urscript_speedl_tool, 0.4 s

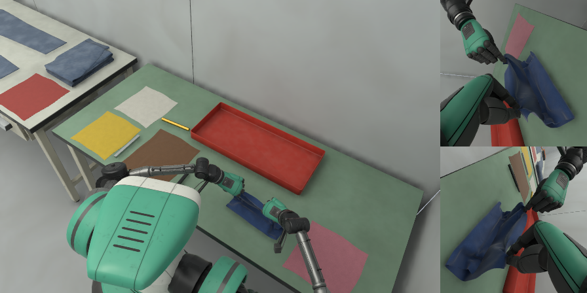R 240 1151 655, 29 84 46, -82 -3 58, 0, tips 13 40 125, 18 51 126, 6 45 62, -10 43 56, -22 42 50. L 103 1151 755, 34 85 40, -82 6 57, 0, tips 12 -40 126, 16 -53 126, 6 -45 62, -10 -43 56, -22 -42 51. Base. Camera 1274, 2 76 65, 100 -3 0

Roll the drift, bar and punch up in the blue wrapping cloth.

speedl(in_tool([0.108, 0.004, 0.004, 0.00, -0.12, -0.02]), a=5) # right
rq_move(255) # right
set_thumb([0.000, 0.000, 0.000]) # right
set_index([0.000, 0.000, 0.000]) # right
set_middle([0.000, 0.000, 0.000]) # right
set_ring([0.000, 0.000, 0.000]) # right
set_little([0.000, 0.000, 0.000]) # right
speedl(in_tool([0.107, 0.012, 0.005, 0.00, -0.13, 0.01]), a=5) # left
rq_move(255) # left
set_thumb([0.000, 0.000, 0.000]) # left
set_index([0.000, 0.000, 0.000]) # left
set_middle([0.000, 0.000, 0.000]) # left
set_ring([0.000, 0.000, 0.000]) # left
set_little([0.000, 0.000, 0.000]) # left
set_base([0.000, 0.000, 0.000])
